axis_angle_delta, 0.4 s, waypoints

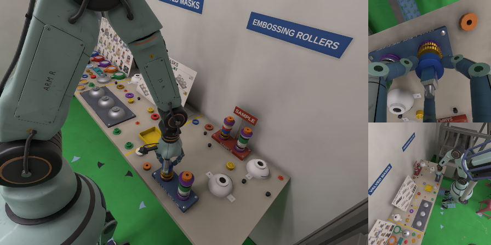R 313 -88 100, 1 0 -100, 75 66 1, 38, tips 0 -27 146, 24 14 146, -23 13 146. Base. Camera 24 -400 678, 57 51 -65, 73 -67 11

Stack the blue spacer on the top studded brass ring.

position: -0.1 0.0 -1.4; rotation: -0.09 -0.80 -0.59 0.1; gripper: 2.4; thumb: 0.0 0.3 -0.1; index: -0.4 -0.3 -0.2; middle: 0.4 -0.2 -0.1
base: 0.0 0.0 0.0
